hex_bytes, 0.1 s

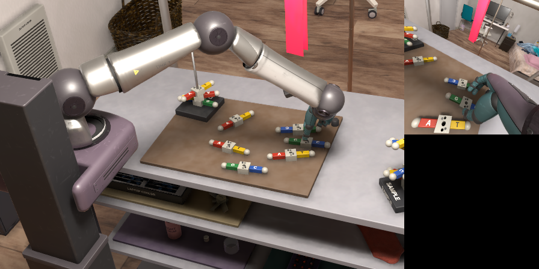R 172 1106 1430, -30 95 10, 31 0 95, 41, tips 15 19 125, 24 75 126, 7 74 126, -10 41 66, -22 39 60. Base. Camera 1176, -7 60 79, 99 12 0

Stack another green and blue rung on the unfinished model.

7D87FF87980080080091D800800800800800800800800800800800800800800800800800800
